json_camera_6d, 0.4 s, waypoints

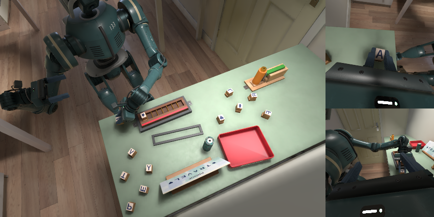R -423 -96 784, 91 -32 25, 41 73 -55, 110. L -224 54 924, -59 51 63, -19 -85 50, 24. Base. Camera 884, -7 -49 -87
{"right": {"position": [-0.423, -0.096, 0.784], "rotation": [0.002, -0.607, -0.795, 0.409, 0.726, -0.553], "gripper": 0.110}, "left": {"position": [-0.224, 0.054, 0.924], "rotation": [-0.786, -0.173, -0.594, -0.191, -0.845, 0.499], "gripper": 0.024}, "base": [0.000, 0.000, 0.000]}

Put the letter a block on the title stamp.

{"right": {"position": [-0.423, -0.097, 0.784], "rotation": [0.003, -0.608, -0.794, 0.409, 0.725, -0.554], "gripper": 0.110}, "left": {"position": [-0.224, 0.015, 0.844], "rotation": [-0.504, 0.215, -0.836, -0.792, -0.501, 0.349], "gripper": 0.019}, "base": [0.000, 0.000, 0.000]}
